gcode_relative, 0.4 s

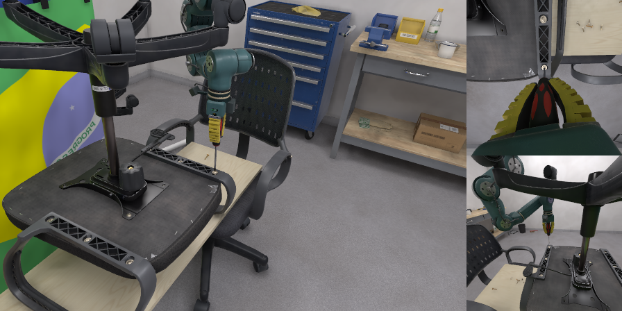R 112 -158 896, 0 -1 -100, -24 97 -1, 17. Base. Camera 529 -955 1425, -34 76 -55, 89 45 7

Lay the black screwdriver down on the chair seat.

G91 G1 X0.3 Y-0.4 Z-0.3 A-0.1 B0.0 C-50.4 S3.3
